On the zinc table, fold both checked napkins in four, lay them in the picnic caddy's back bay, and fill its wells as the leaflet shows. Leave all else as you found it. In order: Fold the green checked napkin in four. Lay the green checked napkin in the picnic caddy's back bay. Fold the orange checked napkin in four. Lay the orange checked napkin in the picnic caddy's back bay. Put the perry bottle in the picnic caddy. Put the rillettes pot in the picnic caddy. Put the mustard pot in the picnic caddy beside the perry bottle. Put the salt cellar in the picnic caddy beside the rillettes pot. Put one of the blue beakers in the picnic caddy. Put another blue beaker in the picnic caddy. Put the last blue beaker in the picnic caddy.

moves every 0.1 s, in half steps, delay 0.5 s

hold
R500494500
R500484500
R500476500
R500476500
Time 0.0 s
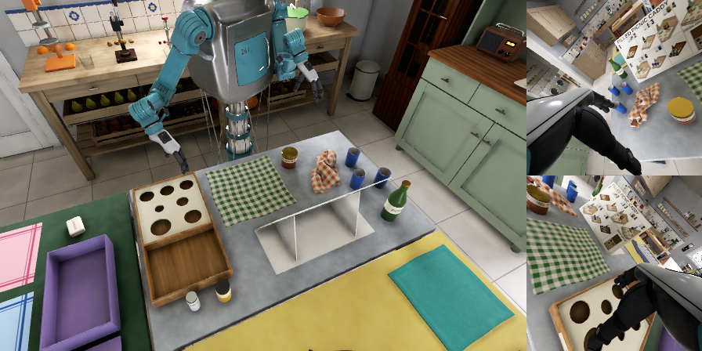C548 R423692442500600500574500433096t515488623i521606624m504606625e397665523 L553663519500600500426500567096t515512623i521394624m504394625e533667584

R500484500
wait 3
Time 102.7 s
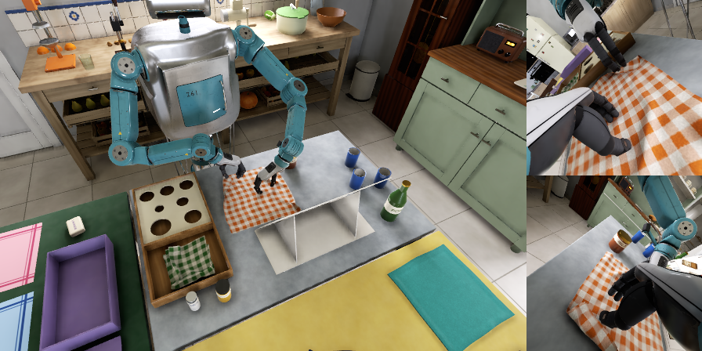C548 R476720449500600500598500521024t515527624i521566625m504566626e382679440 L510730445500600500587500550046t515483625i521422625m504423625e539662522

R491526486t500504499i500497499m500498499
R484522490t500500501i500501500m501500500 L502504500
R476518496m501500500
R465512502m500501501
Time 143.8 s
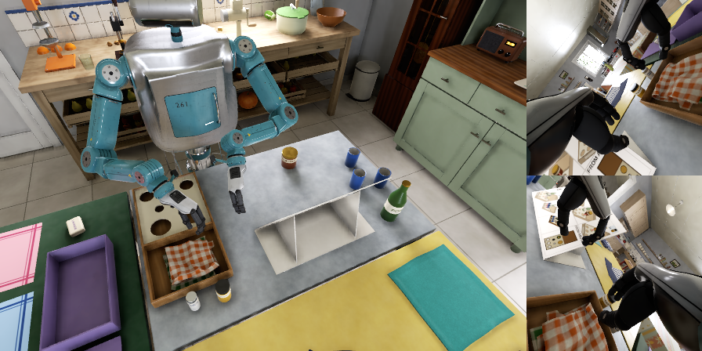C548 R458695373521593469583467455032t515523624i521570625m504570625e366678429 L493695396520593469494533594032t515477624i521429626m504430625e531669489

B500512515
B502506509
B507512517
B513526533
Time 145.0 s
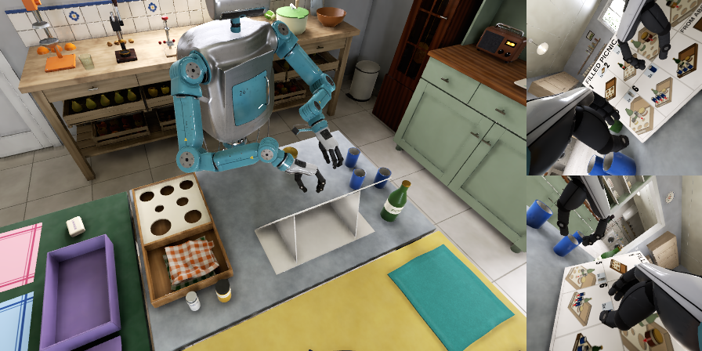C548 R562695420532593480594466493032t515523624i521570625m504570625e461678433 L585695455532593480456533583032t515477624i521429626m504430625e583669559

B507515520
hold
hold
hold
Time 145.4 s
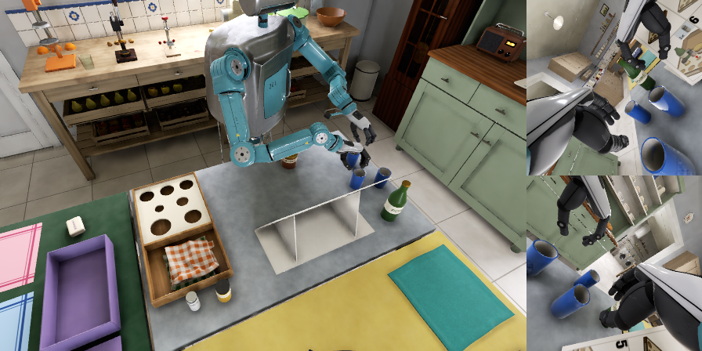C548 R605695450535593486594467512032t515523624i521570625m504570625e501678443 L621696489534593486440533573032t515477624i521429626m504430625e598669588

hold
hold
hold
hold
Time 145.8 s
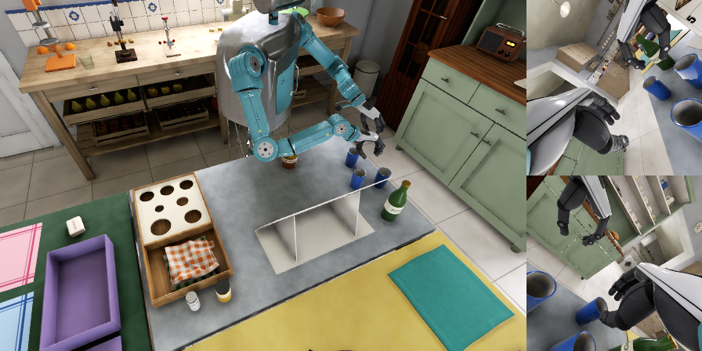C548 R615695459535593488593467517032t515523624i521570625m504570625e508678445 L628695499535593488437533570032t515477624i521429626m504430625e600669594

R505500489491500502500t500495500i500505500m500506500
R509502478483500502500t500489500i500511500m500511500
R514504466474500504500t500484500i500516500m500516500
R518504459470500505500t500482500i500517500m500517500
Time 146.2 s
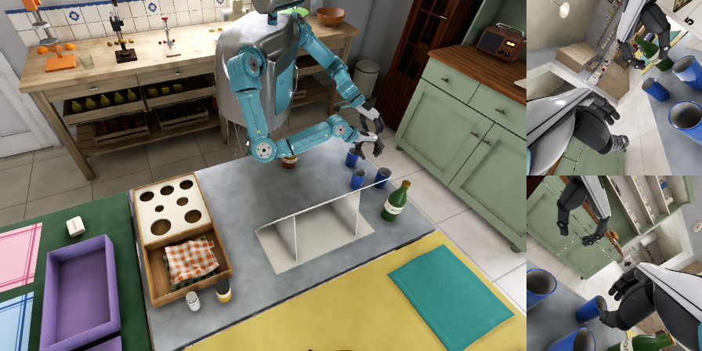C548 R615695459536593488593467516032t515523624i521570625m504570625e508678445 L628695498535593488437533570032t515477624i521429626m504430625e600669594

R521504456466500506500t500486500i500514500m500514500
R519504453464500506500t500491500
R519506453463500508500
R519506453464500506500
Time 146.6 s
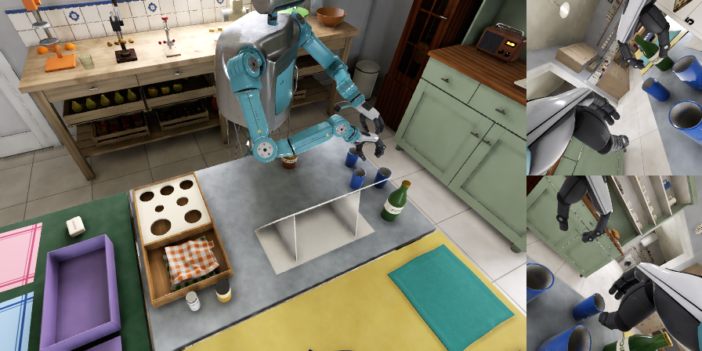C548 R616696456534592480593469519046t515516624i521578625m504578625e510677445 L628695498535593488437533570032t515477624i521429626m504430625e600669594

R522506452466500506500
R519506453466502506500
R519506453466502506500
R519506455466500506500
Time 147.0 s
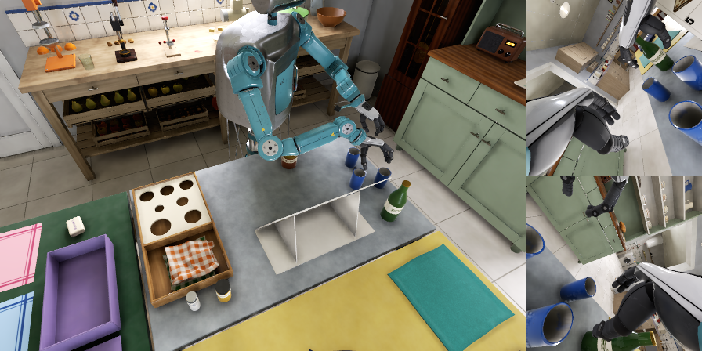C548 R620696445530586458594479526079t515500624i521594626m504594625e515673443 L628695498535593488437533570032t515477624i521429626m504430625e600669594

R515506464472498504500
R510504476481500504500
R505502487489500502500
hold
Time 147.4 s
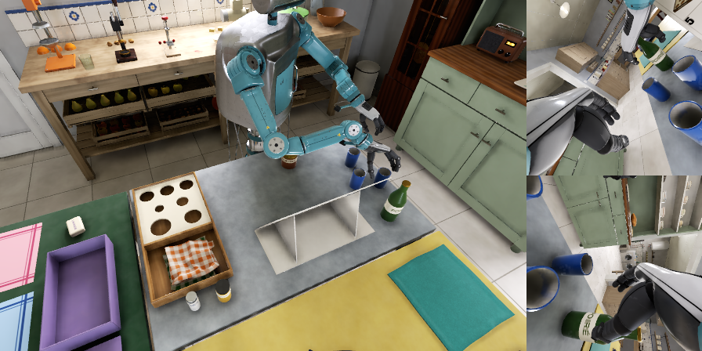C548 R624697434526574437595491529080t515499624i521594626m504594625e519671444 L628695498535593488437533570032t515477624i521429626m504430625e600669594

hold
hold
hold
hold
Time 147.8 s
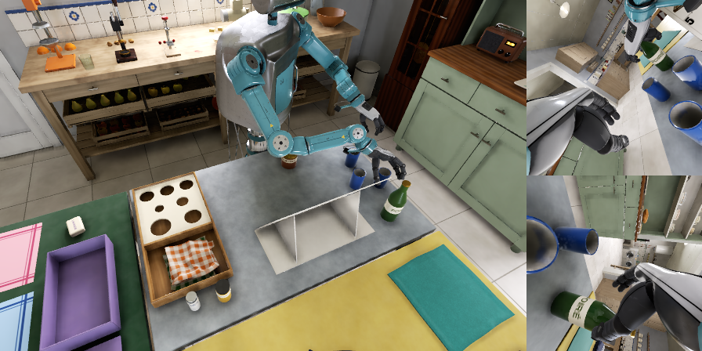C548 R627698427524563426595500530080t515499624i521594626m504594625e522670444 L628695498535593488437533570032t515477624i521429626m504430625e600669594

R499502498
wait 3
R500514492t500505500i500496500m500496500
R502528482t500508501m500497500
R506534473t500503500i500499500
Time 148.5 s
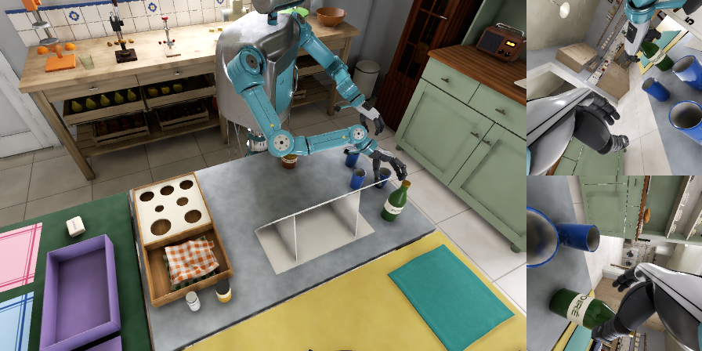C548 R627698426524561425595500530080t515499624i521594626m504594625e522670444 L628695498535593488437533570032t515477624i521429626m504430625e600669594

R510532465t500504500i500498500m500499500
R513532462t500511500i500493500m500496500
R513532462t500502500i500499500m500499500
R513528464t500496500i500501500
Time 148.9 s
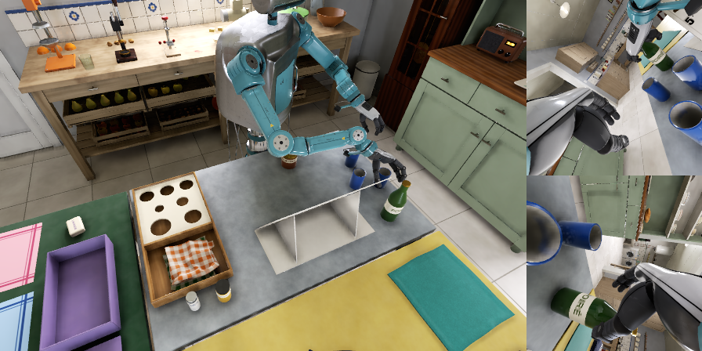C548 R627700425524561425595500530076t515501624i521592626m504592625e522670444 L628695498535593488437533570032t515477624i521429626m504430625e600669594

R509524469m500501500
R504514482
R501504494
hold
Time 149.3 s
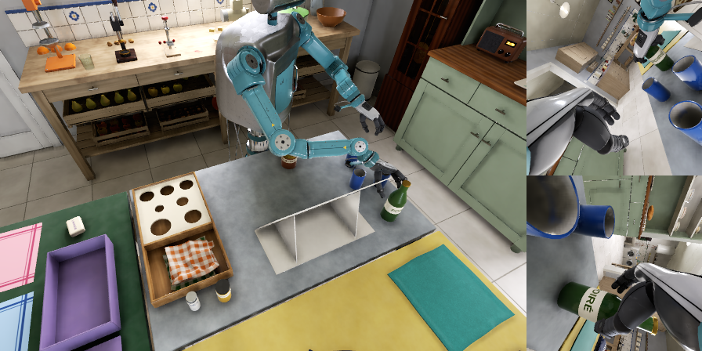C548 R629708416524561425595500530062t515511625i521587626m504589625e524669446 L628695498535593488437533570032t515477624i521429626m504430625e600669594

hold
Rt500505500i500496500m500495500
hold
Ri500501500m500495500
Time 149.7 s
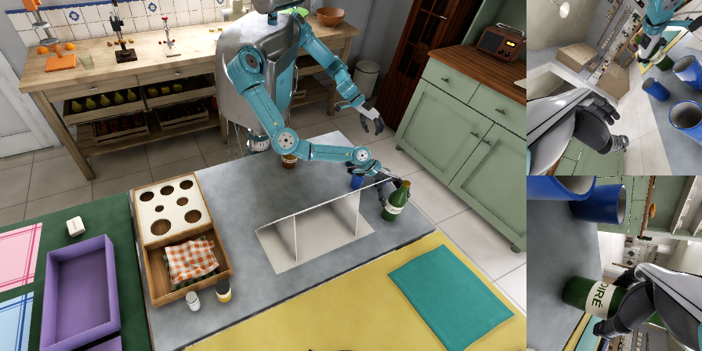C548 R630711412524561425595500530071t515504625i521590626m504590625e526668446 L628695498535593488437533570032t515477624i521429626m504430625e600669594

R500500500t500504500i500502500m500502500
Rt500504500
Rt500504500
Rt500504500
Rt500504500
hold
Rt500505499i500496500m500498500
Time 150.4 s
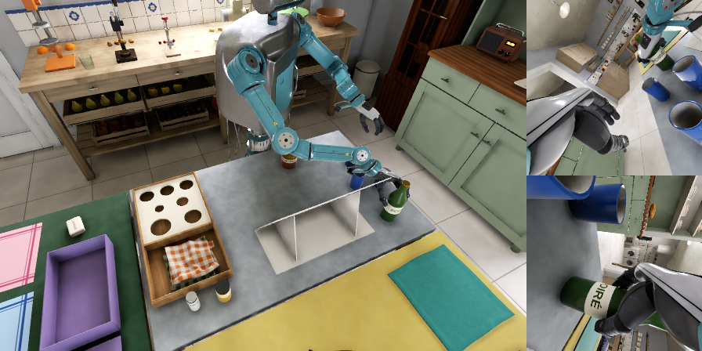C548 R630711412524561425595500530064t515509625i521589626m504587625e526668446 L628695498535593488437533570032t515477624i521429626m504430625e600669594

Rt501514498i500490500m500494500
Rt501523495i500484499m500491499
Rt502525495i500483499m500491499
Rt502527494i499481498m501489498
hold
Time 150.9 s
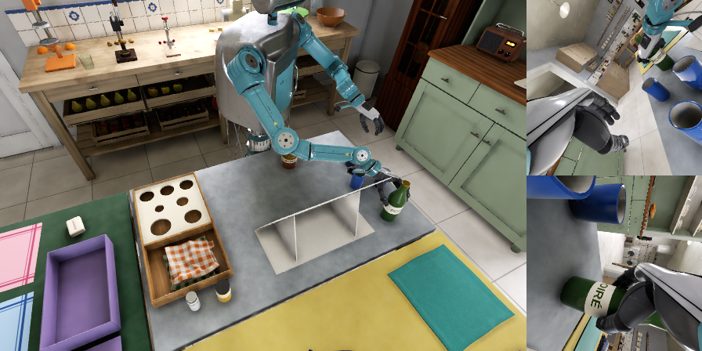C548 R630711412524561425595500530061t515513625i521589626m504589625e526668446 L628695498535593488437533570032t515477624i521429626m504430625e600669594

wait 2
R500476500
R499448504
R500418516
R493408539
R488422569
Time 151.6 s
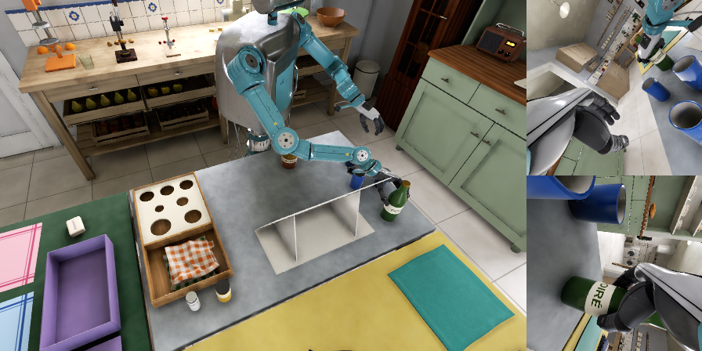C548 R630711412524561425595500530055t516516624i521586625m504586625e526668446 L628695498535593488437533570032t515477624i521429626m504430625e600669594

R485444591t499528494m500490499
R484458603e505512514
R483460607e512510519
R484460605e517510524
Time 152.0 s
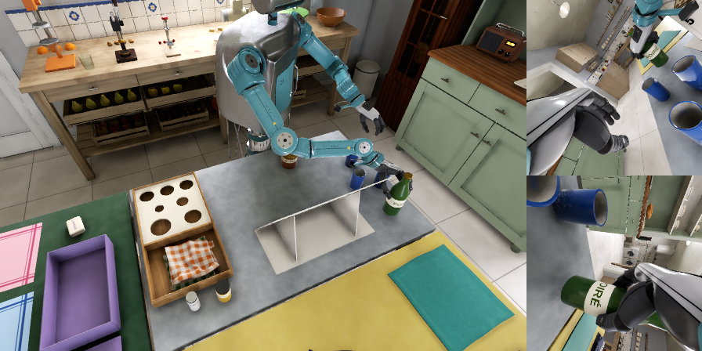C548 R630700415524562425595500530055t517516624i521586625m504586625e525666443 L628695498535593488437533570032t515477624i521429626m504430625e600669594

R485462601
R487468581
R490476559
R495486532
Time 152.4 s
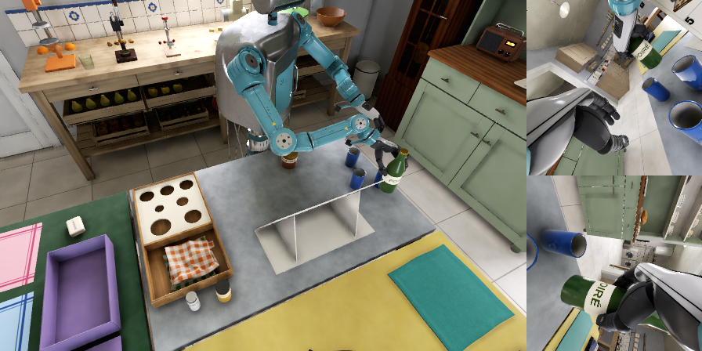C548 R627689433524562425595500530055t517516625i521586625m504586625e524667444 L628696498535593488437533570032t515477624i521429626m504430625e600669594

hold
hold
hold
Rt498527493i500482498 B498498497
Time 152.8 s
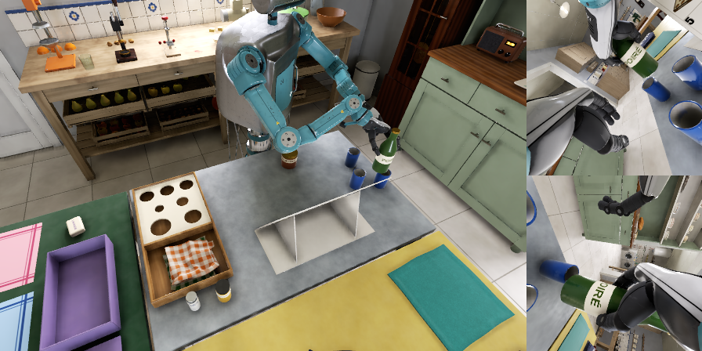C548 R624682453524562425595500530055t517516625i521586625m504586625e528670450 L628696498535593488437533570032t515477624i521429626m504430625e600669594

B492494487
B484489473
B476484459
B470479448
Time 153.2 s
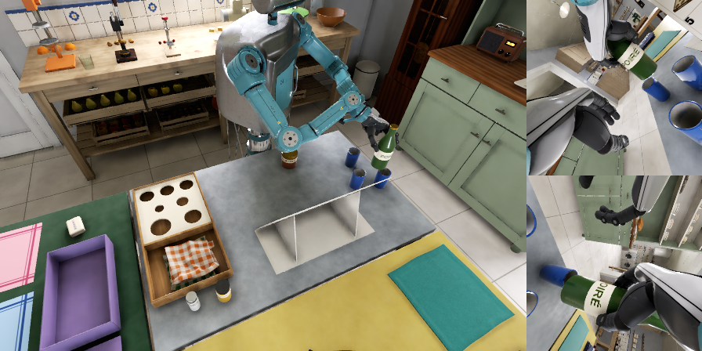C548 R624681455524561425595500530055t517516625i521586625m504586625e529670451 L628696498535593488437533570032t515477624i521429626m504430625e600669594

B464476439
B460474432
B458473429
B457473428
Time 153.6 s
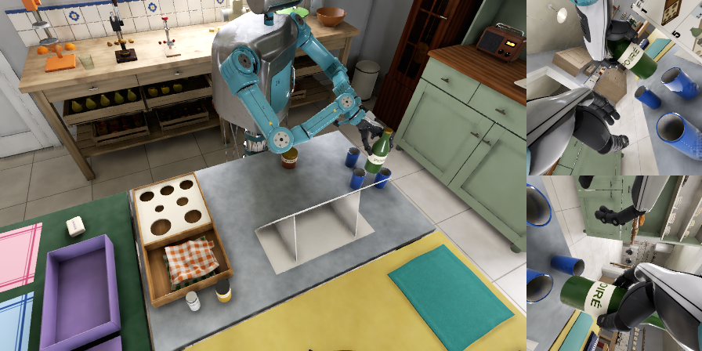C548 R613681447519561424597500525054t516516624i522586625m504586625e521670449 L620696490534593486441533573032t515477624i521429626m504430625e597669590

B458473430
B462475435
B467478443
B473482453
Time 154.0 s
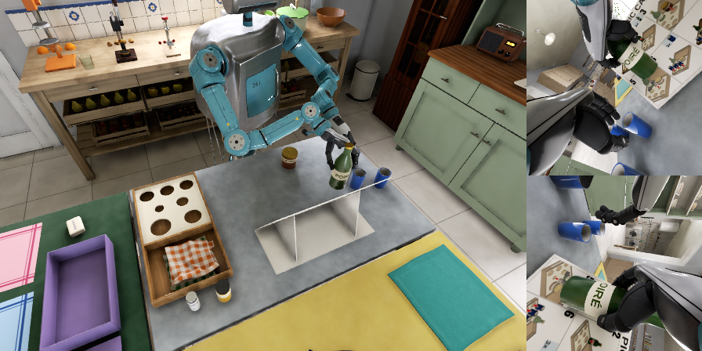C548 R564681423502562421600500503055t515516624i522585625m504586625e472670446 L580696464531593479458533585032t515477624i521429626m504430625e579669564

Rt501528493 B480487465
B488492479
hold
hold
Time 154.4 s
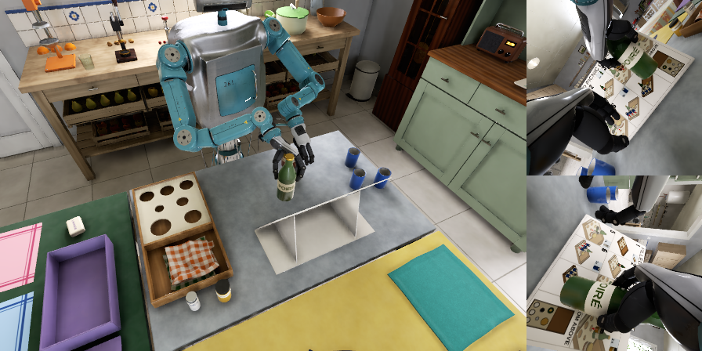C548 R516681412486562422598500483055t515516624i522585625m504586625e430670453 L540695449526593473476533591032t515477624i521429626m504430625e560669547

hold
hold
hold
hold
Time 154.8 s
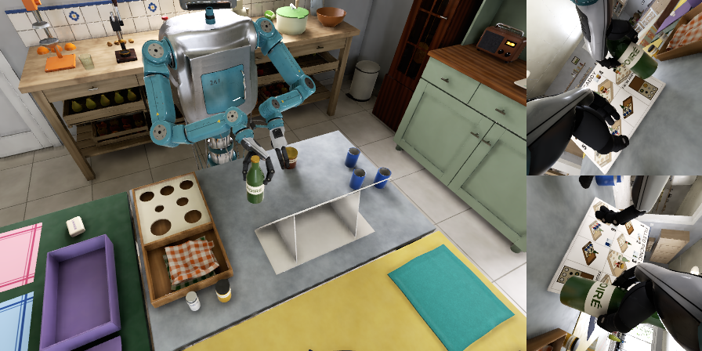C548 R498681411481562424597500476055t515516624i522585625m504586625e416670457 L525695446524593471483533593032t515477624i521429626m504430625e552669542

hold
R476498498498504500500
R448498496498508501500
R417498493498512501500
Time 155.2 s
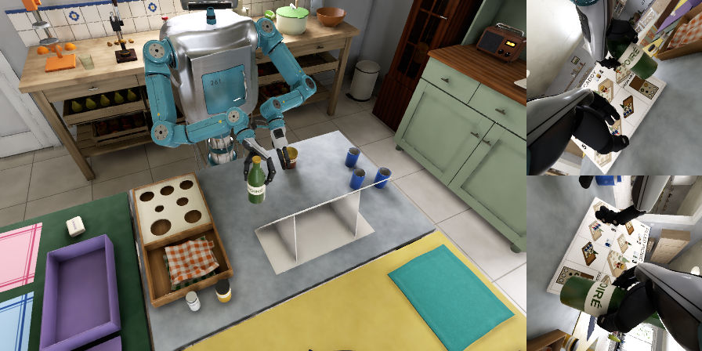C548 R500681411481561424597500476054t515516624i522585625m504586625e417670457 L526695446524593471483533593032t515477624i521429626m504430625e552669542

R402498489496516501500
R392498489496518501500
R390498489495518503500
R390498489495518503500
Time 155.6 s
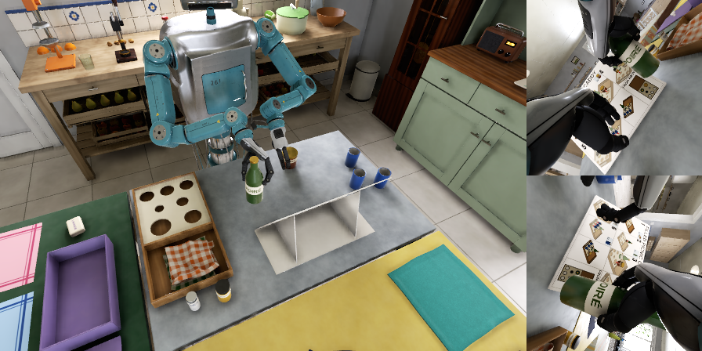C548 R494681410478561424596500473054t516516624i522586625m504586625e413671457 L526696446524593471483533593032t515477624i521429626m504430625e552669542

R390498489495520503500t502527493i498482498
R390498489496520501500e414480509
R392500489498518501500
R406512490497516503500
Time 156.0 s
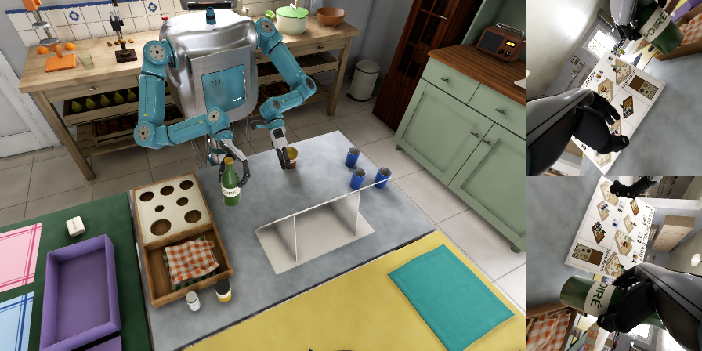C548 R475681408471559425593500464054t516516624i522586625m504586625e401672457 L526696445524593471483533593032t515477624i521429626m504430625e552669542

R426526493497514503500
R458542496
R486550499t499527494
R500554500
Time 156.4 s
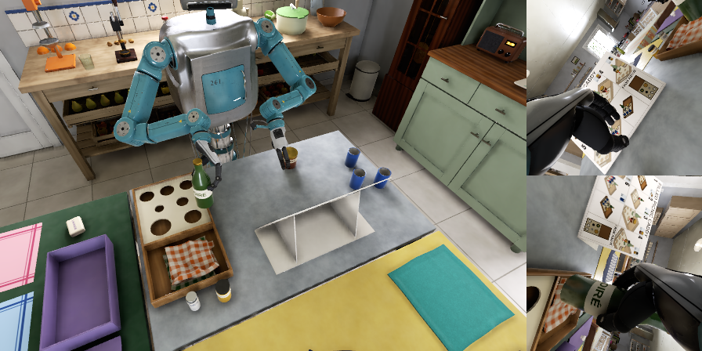C548 R448681405459556428587500450054t517516624i521586625m504586625e377668460 L526696446524593471483533593032t515477624i521429626m504430625e552669542

R502546500
R500528502
hold
R501498502
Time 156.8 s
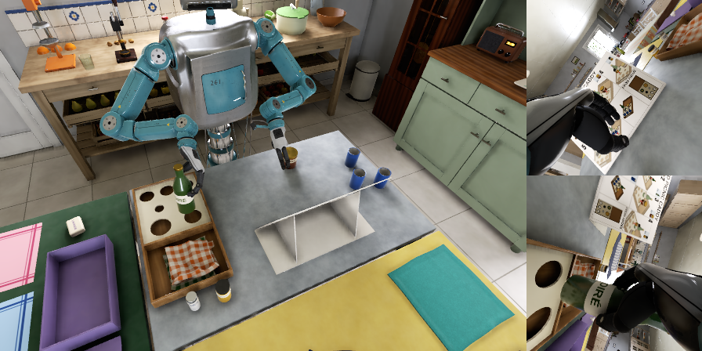C548 R438689404454555430584500445054t517516624i521586625m504586625e369667464 L526695446524593471483533593032t515477624i521429626m504430625e552669542

hold
hold
Rt498528494
hold
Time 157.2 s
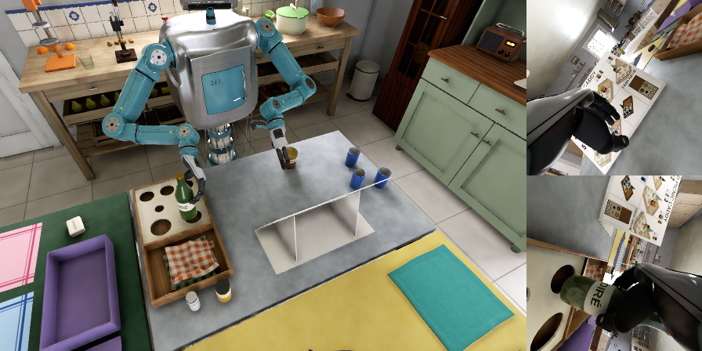C548 R438696404454554430584501445055t517516624i521586625m504585625e369669466 L526695445524593471483533593032t515477624i521429626m504430625e552669542

R502496500
R504494501
R502496500
hold
hold
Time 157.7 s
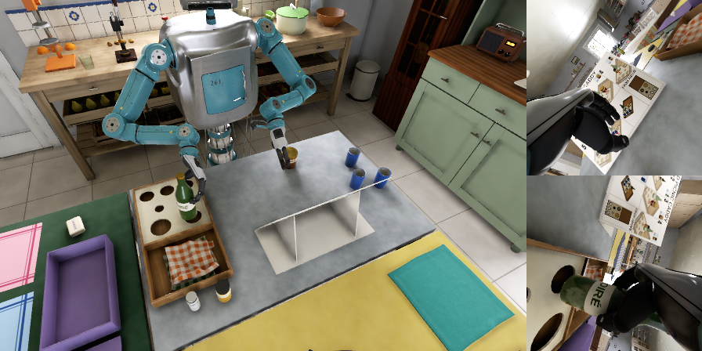C548 R438696404454555430584501445055t516516624i521585625m504586625e369670466 L526695445524593471483533593032t515477624i521429626m504430625e552669542

R506502508
R513508513
R511514513
R506516508
R503518503
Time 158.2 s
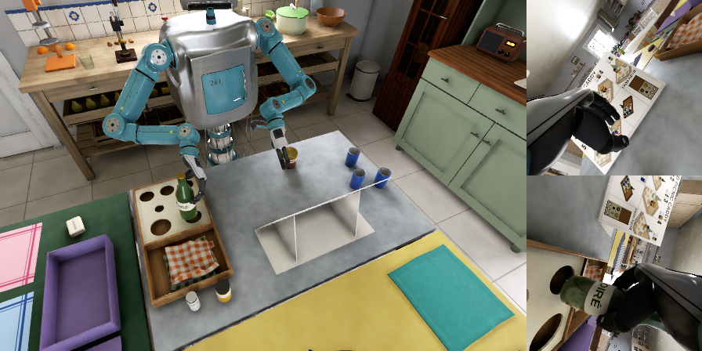C548 R438696404454555430584501445055t516516625i521585625m504586625e370670466 L526695445524593471483533593032t515477624i521429626m504430625e552669542

R501518502
R500522502
R500524502
R500528500
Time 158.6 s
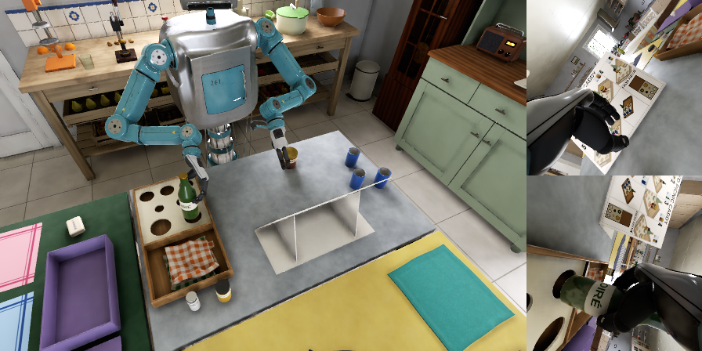C548 R440698406454555430584501445055t516516625i521585625m504586625e371671467 L526696446524593471483533593032t515477624i521429626m504430625e552669542

R502526500
R501516502
hold
hold
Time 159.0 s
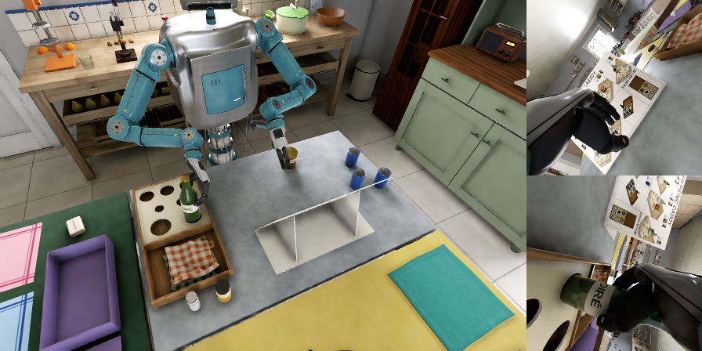C548 R440703406454554430584500445055t516516625i521585625m504586625e372673469 L526695446524593471483533593032t515477624i521429626m504430625e552669542

R500500500t499521496i499486500m501492499
Rt500507499i500495500m500497500
Rt500499500i500501500m500501500
R500496502t500499500i500501500m500501500
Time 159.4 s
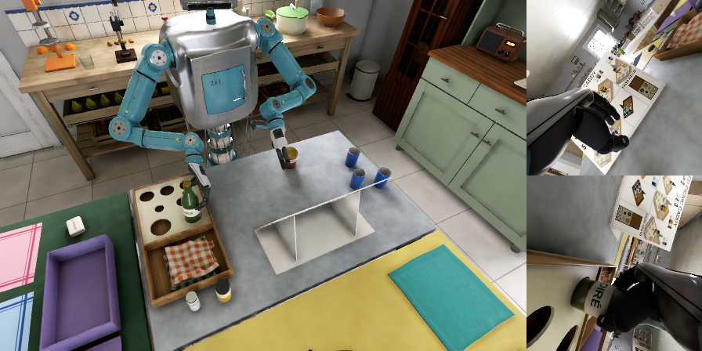C548 R440708406454555430584501445055t516516625i521585625m504586625e372675470 L526696445524593471483533593032t515477624i521429626m504430625e552669542

Rt499499500i500502500m500502500
Rt499498500i500502500m500502500
Rt500494500i500505500m500505500
Rt500489500i500507500m500509500
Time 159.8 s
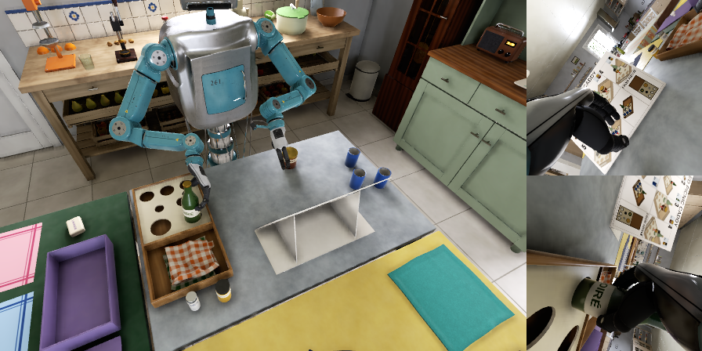C548 R440708406454554430584500445057t516514625i522586625m504586626e372675470 L526695445524593471483533593032t515477624i521429626m504430625e552669542

Ri500504500m500506500
Ri499500500m500501500
Ri500497500m500497500
Rm500496500
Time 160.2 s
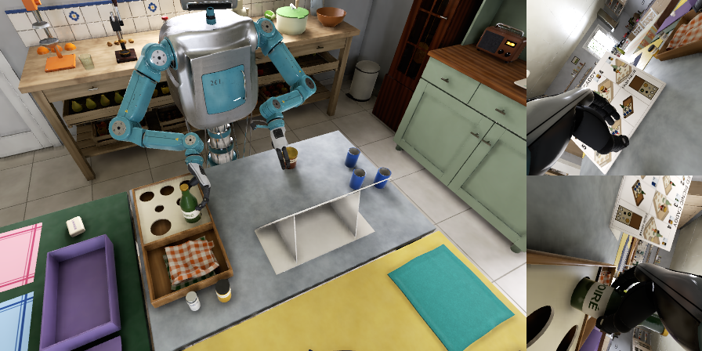C548 R440708406454554430584500445063t516512625i522589625m504590626e372675470 L526695446524593471483533593032t515477624i521429626m504430625e552669542

Rm500497500
hold
hold
R511488515t499498500i500502500m500502500
R523474534e513504497
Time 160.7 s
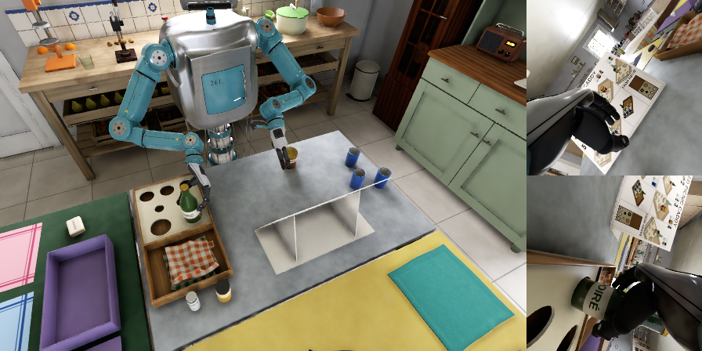C548 R440708406454554430584500445075t516502625i521591625m504593626e372675470 L526695446524593471483533593032t515477624i521429626m504430625e552669542

R533460551
R540452559
R535460553
R526470539
R514484520
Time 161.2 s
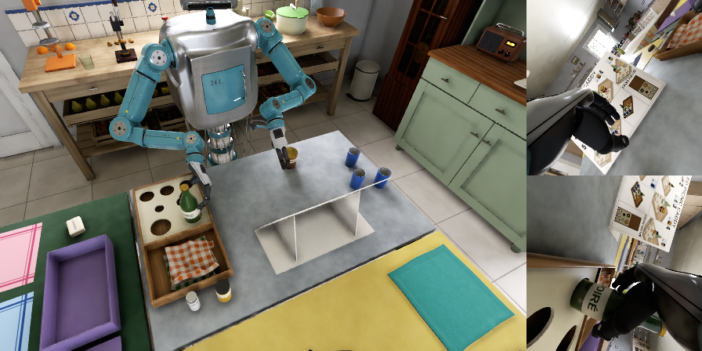C548 R442706409454555430584500445076t515501625i522592626m504592626e372675470 L526695446524593471483533593032t515477624i521429626m504430625e552669542

R504494507
hold
hold
hold
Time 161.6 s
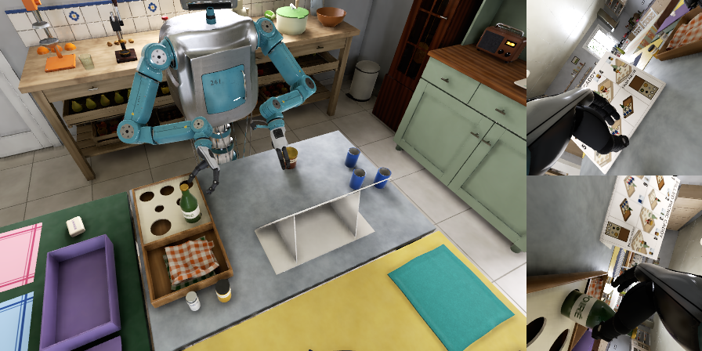C548 R449698420454555430584500445078t515500625i522593626m504594626e379678470 L526695446524593471483533593032t515477624i521429626m504430625e552669542

hold
hold
R500502500
hold
R500502500
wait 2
L506504520505500495500t500502500i500498500m500497500
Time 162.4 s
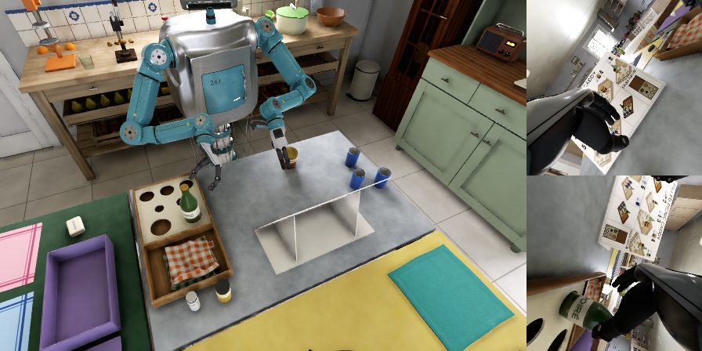C548 R450696421454554430584500445078t515500625i522593626m504594626e381679470 L526695446524593471483533593032t515477624i521429626m504430625e552669542

L511510542513500489500t500508500i500492500m500492500
L518516564521500482500t500513500i500487500m500487500
L521520577524500477500t500517500i500484500m500484500
L524524584527500473500t500518500i500483500m500483500
L525524586529498474500t501516500i500486500m500483500
